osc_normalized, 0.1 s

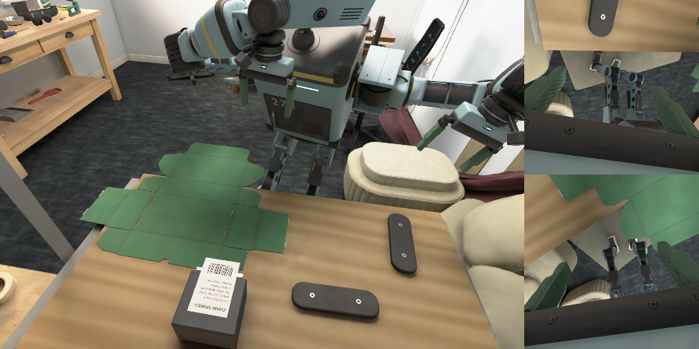R 431 20 300, 0 0 -100, 0 -100 0, 110. L 342 455 240, 3 -32 -95, 17 -93 32, 110. Base. Camera 1009 278 627, -68 -31 -66, -44 90 3

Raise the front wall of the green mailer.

[0.000, 0.000, 0.000, 0.000, 0.000, 0.000, -1.00, 0.081, -0.076, -0.054, -0.023, 0.014, -0.020, -1.00, 0.000, 0.000, 0.000]
